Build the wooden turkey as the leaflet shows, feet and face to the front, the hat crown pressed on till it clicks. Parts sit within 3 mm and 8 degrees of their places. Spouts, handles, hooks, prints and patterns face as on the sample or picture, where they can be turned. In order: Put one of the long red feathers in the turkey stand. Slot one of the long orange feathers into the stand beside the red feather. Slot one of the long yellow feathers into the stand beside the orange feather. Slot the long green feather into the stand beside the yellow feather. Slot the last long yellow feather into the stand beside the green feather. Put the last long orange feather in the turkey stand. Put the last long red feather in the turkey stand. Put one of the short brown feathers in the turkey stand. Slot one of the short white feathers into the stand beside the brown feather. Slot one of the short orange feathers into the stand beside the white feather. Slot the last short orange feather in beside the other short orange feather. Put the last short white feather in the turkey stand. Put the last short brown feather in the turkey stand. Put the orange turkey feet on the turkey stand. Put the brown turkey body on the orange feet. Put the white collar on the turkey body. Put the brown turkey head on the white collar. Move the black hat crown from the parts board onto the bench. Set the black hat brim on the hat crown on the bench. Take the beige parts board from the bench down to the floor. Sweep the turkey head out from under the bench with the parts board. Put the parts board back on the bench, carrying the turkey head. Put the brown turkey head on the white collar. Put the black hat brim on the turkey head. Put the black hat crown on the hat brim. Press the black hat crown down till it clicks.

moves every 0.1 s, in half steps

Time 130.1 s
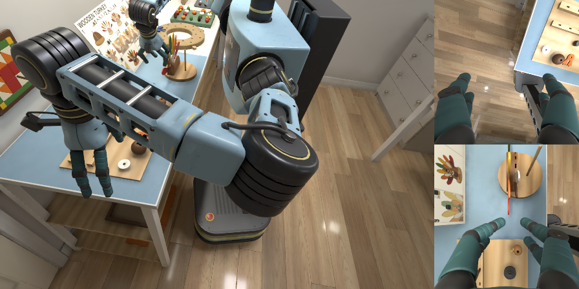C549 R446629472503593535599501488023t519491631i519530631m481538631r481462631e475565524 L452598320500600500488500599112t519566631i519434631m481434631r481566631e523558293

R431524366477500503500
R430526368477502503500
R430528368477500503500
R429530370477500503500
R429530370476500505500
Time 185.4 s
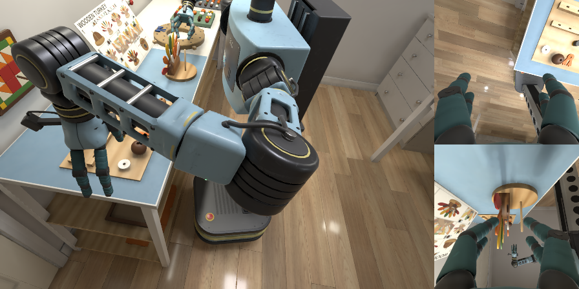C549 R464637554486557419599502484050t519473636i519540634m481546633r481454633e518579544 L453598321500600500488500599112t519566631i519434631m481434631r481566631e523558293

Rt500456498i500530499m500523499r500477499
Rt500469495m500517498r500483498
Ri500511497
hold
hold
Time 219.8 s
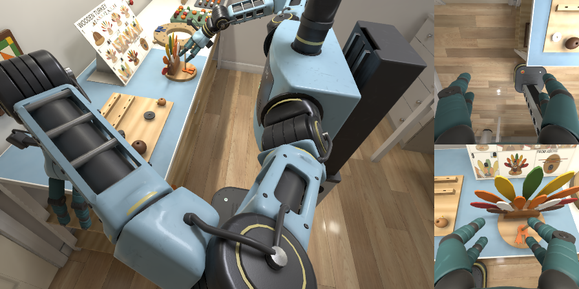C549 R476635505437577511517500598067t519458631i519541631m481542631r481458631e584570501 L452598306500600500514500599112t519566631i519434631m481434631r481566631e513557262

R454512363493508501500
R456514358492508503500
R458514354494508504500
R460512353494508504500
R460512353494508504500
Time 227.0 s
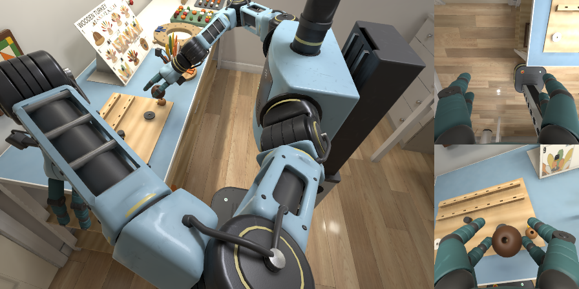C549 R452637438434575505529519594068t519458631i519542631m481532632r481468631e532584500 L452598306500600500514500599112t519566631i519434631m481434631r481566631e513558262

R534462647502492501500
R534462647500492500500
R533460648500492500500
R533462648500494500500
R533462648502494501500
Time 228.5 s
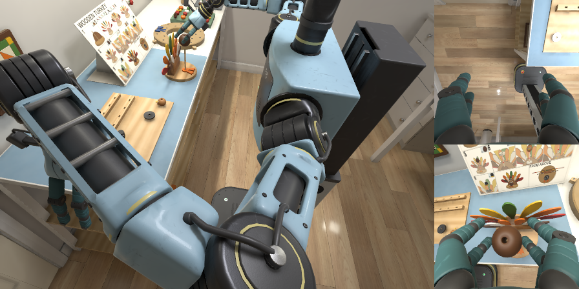C549 R470624520434575495514519597068t519458631i519542631m481532632r481468631e580578503 L452598306500600500514500599112t519566631i519434631m481434631r481566631e513558262

hold
hold
hold
hold
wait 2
R502498496
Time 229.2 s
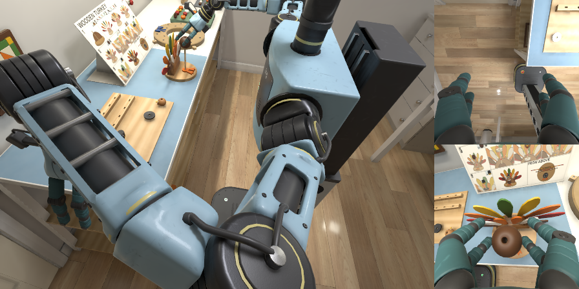C549 R470627521434575495514518597068t519458631i519542631m481532632r481468631e580578503 L452598306500600500514500599112t519566631i519434631m481434631r481566631e513558262

R500498496
hold
hold
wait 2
R502500496
R502504496
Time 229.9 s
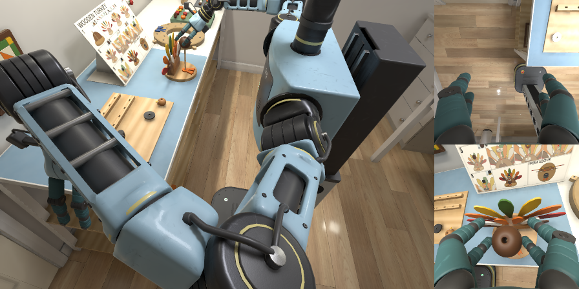C549 R470627520434575495514518597068t519458631i519542631m481532632r481468631e580578503 L452598306500600500514500599112t519566631i519434631m481434631r481566631e513558262

R502508496497498501500
R502510496
R503510499
R503510499500500500500
R503510499
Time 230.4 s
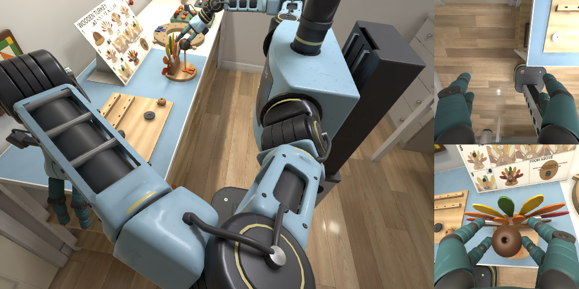C549 R470629520434575494513519597068t519458631i519542631m481532632r481468631e579578503 L452598306500600500514500599112t519566631i519434631m481434631r481566631e513558262

R503510499
R503508499
R503506499
hold
hold
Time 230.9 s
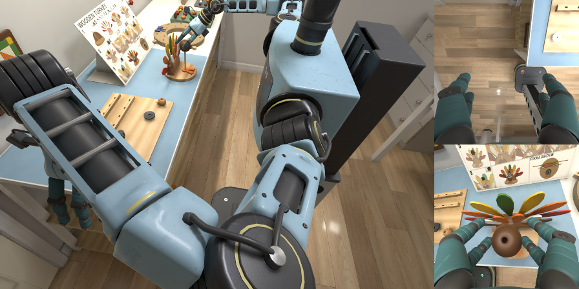C549 R470631520434575494513519597068t519458631i519542631m481532632r481468631e579578503 L452598306500600500514500599112t519566631i519434631m481434631r481566631e513558262

hold
R501516498
R501536498
R501556498
R503568499
R503572499
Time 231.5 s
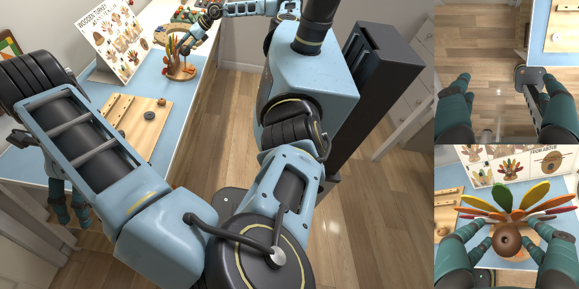C549 R470636520434575494513519597068t519458631i519542631m481532632r481468631e578578504 L452598306500600500514500599112t519566631i519434631m481434631r481566631e513558262

R503574499
R503574499
R503572499
R503558499
R503544499
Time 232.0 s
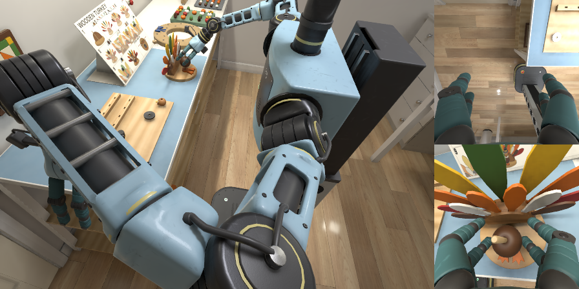C549 R470651520434575494513519597068t519458631i519542631m481532632r481468631e573579505 L452598306500600500514500599112t519566631i519434631m481434631r481566631e513558262

hold
hold
hold
hold
hold
Rm500499499r500501500
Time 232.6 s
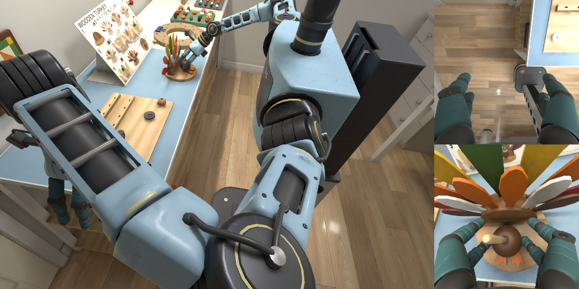C549 R470655520434575494513519597068t519458631i519542631m481532632r481468631e572579505 L452598306500600500514500599112t519566631i519434631m481434631r481566631e513558262

Rm500500499r500501500
R503496499t500499500i500501500m500501500r500499500
R504492500t500497500i500503500m500502500r500498500
R509476499t500501500i500501500r500498500
R515458500e530500491
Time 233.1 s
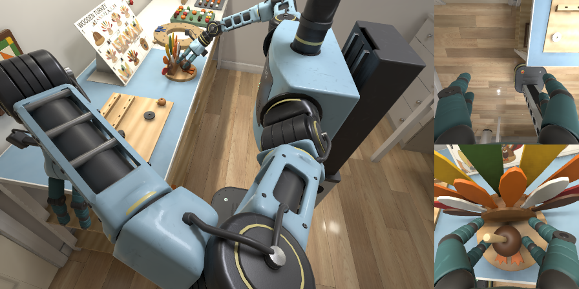C549 R470654520434575494513519597070t519456631i519543631m481535632r481466631e573579505 L452598306500600500514500599112t519566631i519434631m481434631r481566631e513558262

R525434498t500502500i500499500m500508500r500492500e547500487
R532414492
R532398470502498501500
R528396444
R513414412504496500500
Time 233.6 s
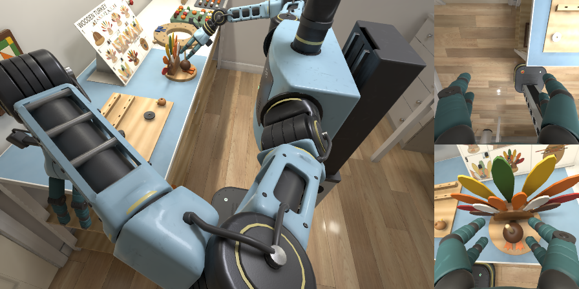C549 R475641518434575495513519597068t519458631i519542631m481542632r481459631e584578502 L452598306500600500514500599112t519566631i519434631m481434631r481566631e513557262

R499442384504494500500
R483474367504492500500
R472496360504492500500e473500512
R467512358504492500500e453506519
R463518356504492500500e436510523
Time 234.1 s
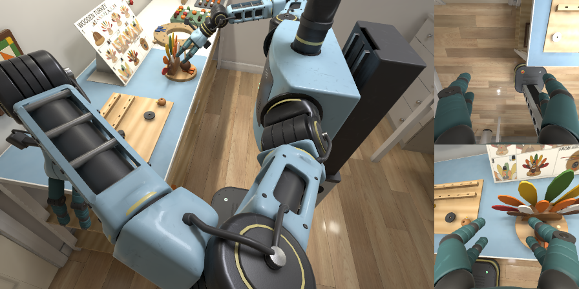C549 R473632495435576495510515598068t519458631i519542631m481542632r481458631e583576502 L452598306500600500514500599112t519566631i519434631m481434631r481566631e513557262

R463522356504492502500e421510523
R462522358502492501500
R462522358502494501500
R462522358504494502500
R462522358504494500500
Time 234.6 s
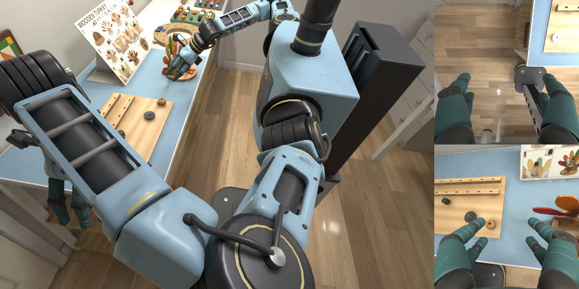C549 R465637468435576494505512599068t519458631i519542631m481542632r481458631e564579506 L452598306500600500514500599112t519566631i519434631m481434631r481566631e513558262

R460522357504492502500e352522490
R460522359504492502500e349522477
R460522359504492502500e348522464
R462522360504492500500e349528447
R462522360504492500500e353530431
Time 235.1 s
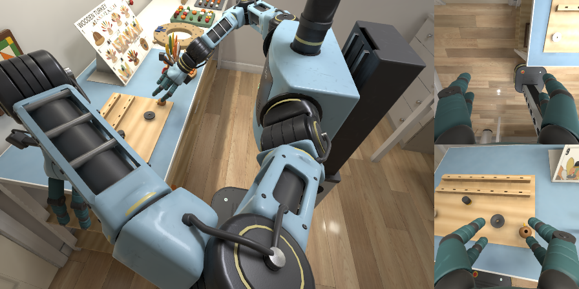C549 R456642437436576493500508600068t519458631i519542631m481542632r481458631e535584502 L452598306500600500514500599112t519566631i519434631m481434631r481566631e513557262

R462520360504492502500e361530417
R462520360504494502500
R460520359504494502500
R460520359504492502500
R457518360504492500500
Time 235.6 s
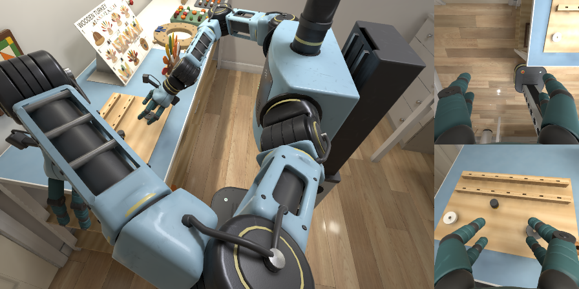C549 R448647410436577493496505600068t519458631i519542631m481542632r481458631e510590484 L452598306500600500514500599112t519566631i519434631m481434631r481566631e513558262

R457518360504492502500
R454516361504492502500
R454516363504492502500
R452514367504492502500
R456516373504492502500
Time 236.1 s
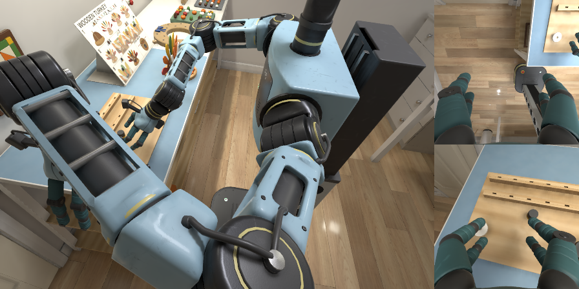C549 R438650383436577493491502600068t519458631i519542631m481542632r481458631e496594459 L452598306500600500514500599112t519566631i519434631m481434631r481566631e513558262

R462518395504494502500
R473518421
R483514454
hold
hold
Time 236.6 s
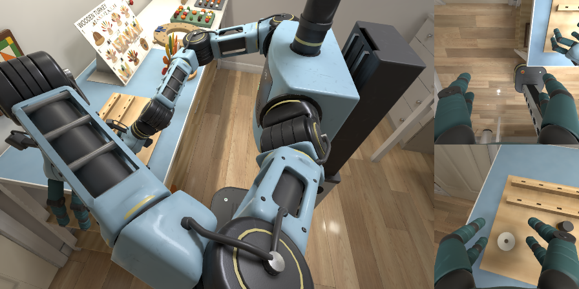C549 R433653367436577493489500599068t519458631i519542631m481542632r481458631e493596442 L452598306500600500514500599112t519566631i519434631m481434631r481566631e513557262

hold
R502498501500498500500
hold
hold
hold
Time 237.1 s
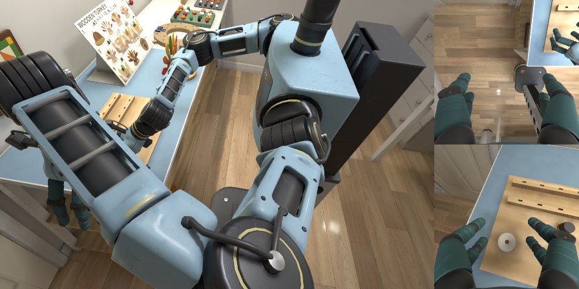C549 R432653367436577492488500599068t519458631i519542631m481542632r481458631e493596442 L452598306500600500514500599112t519566631i519434631m481434631r481566631e513558262

hold
hold
R502500505
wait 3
R503498503
hold
hold
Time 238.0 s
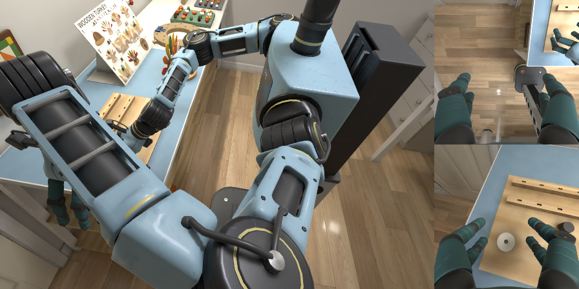C549 R432654367436577492488500599068t519458631i519542631m481542632r481458631e493596442 L452598306500600500514500599112t519566631i519434631m481434631r481566631e513558262

hold
R504518502t500505500i500495500m500496499r500506500
R506538500
R506552500t500505500i500495500m500496500
R504550500t500500499i500499500m500499500r500501500
R504536502t500507499i500488499m500488499r500512499
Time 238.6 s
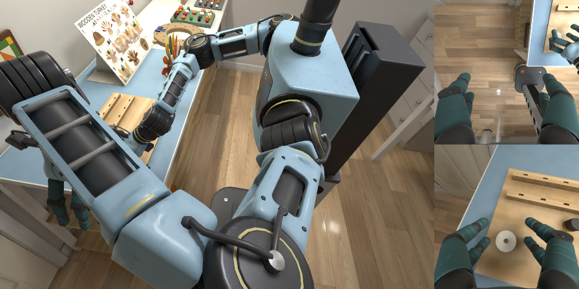C549 R433660367436577492488500599058t519463631i519538631m481538631r481463631e494599441 L452598306500600500514500599112t519566631i519434631m481434631r481566631e513558262

Rt500502500i500497500m500497500r500501500
Rt500508500i500488499m500488499r500512499
Rt500498500i500503500m500502500r500496500
hold
Rt500496500
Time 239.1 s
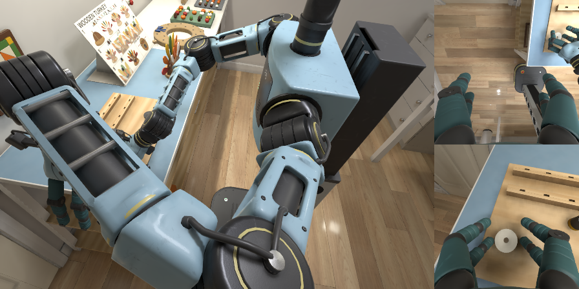C549 R433663367436577492488500599050t519466631i519532631m481532631r481468630e494601441 L452598306500600500514500599112t519566631i519434631m481434631r481566631e513558262

Rm500492500r500508500
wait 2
Rm500496500r500504500
Rm500495500r500505500
Rm500493500r500507500
Rm500491499r500509500
Rm500489499r500510500
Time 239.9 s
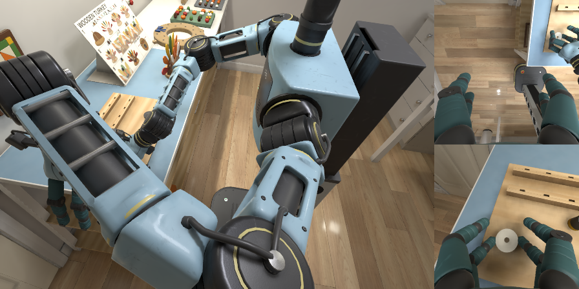C549 R433663367436577492488500599054t519465631i519535631m481526632r481474632e494601441 L452598306500600500514500599112t519566631i519434631m481434631r481566631e513558262

Rm500488498r500512499
Rm500487497r500513497
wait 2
R502480505
R503458512
R511440541499502502500
R521434574499504502500e499460580
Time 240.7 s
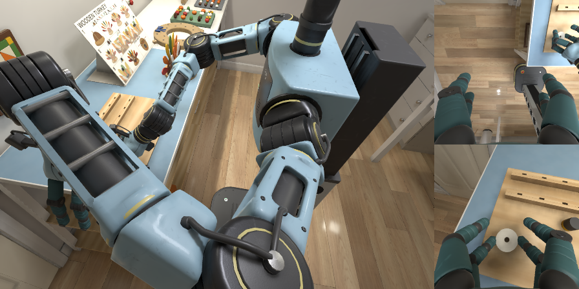C549 R433658369436577492488500599054t519465631i519535631m481525632r481475633e494598444 L452598306500600500514500599112t519566631i519434631m481434631r481566631e513558262

R528440608500506500500
R533448627500506500500
R536458637500508500500
R536462641500508500500
R538466642501508498500
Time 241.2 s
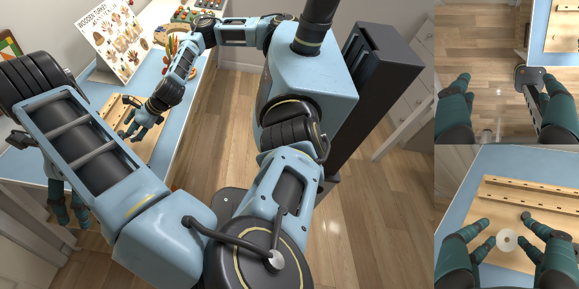C549 R438649389435576494491500600054t519465631i519535631m481525632r481475633e498592466 L452598306500600500514500599112t519566631i519434631m481434631r481566631e513558262

R537468644501508498500
R537470644501508498500
R539472645500508500500
R539470645500508500500
R539472645500508500500e611466592
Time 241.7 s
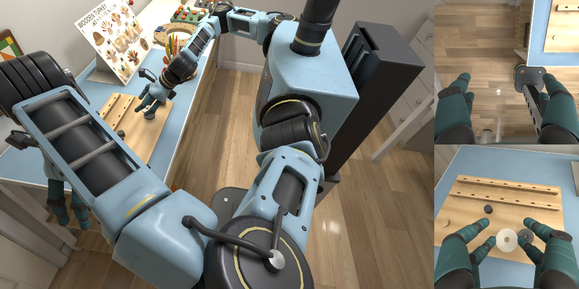C549 R446642420435576497496501600054t519465631i519535631m481525632r481475633e514587489 L452598306500600500514500599112t519566631i519434631m481434631r481566631e513558262

R539472645500508500500
R539472645501508498500
R539472645501508498500
R537472644503508499500
R537472644502508501500
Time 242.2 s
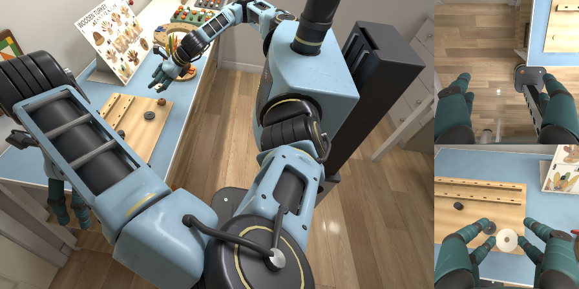C549 R453637448436576500501500600054t519465631i519535631m481525632r481475633e539581503 L452598306500600500514500599112t519566631i519434631m481434631r481566631e513558262

R537474644502508501500
R537472644500508500500
R538474642500508500500
R538474642500508500500
R537474644500508500500
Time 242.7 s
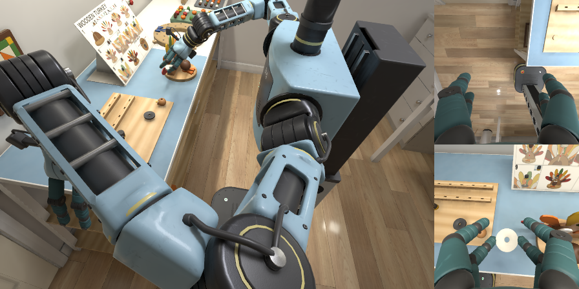C549 R460632476436576504506500600054t519465631i519535631m481525632r481475633e564578506 L452598306500600500514500599112t519566631i519434631m481434631r481566631e513558262

R537474644502508501500
R534476645502508501500e570498488
R535480643502508501500e557502489
R533484642500508500500e544504488
R532494631e532502492
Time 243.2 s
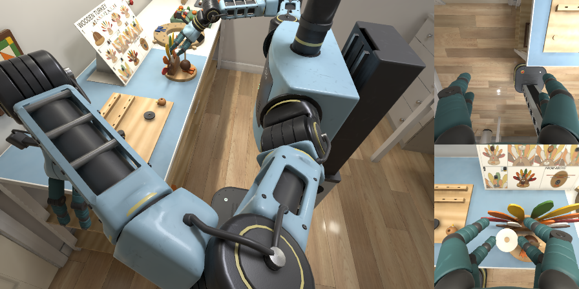C549 R466628501436576507511500599054t519465631i519535631m481525632r481475633e578578504 L452598306500600500514500599112t519566631i519434631m481434631r481566631e513558262

R528508614500506500500e516500494
R521524578e506500496
R513534547e498500499
R507530518e496500500
Re498500499
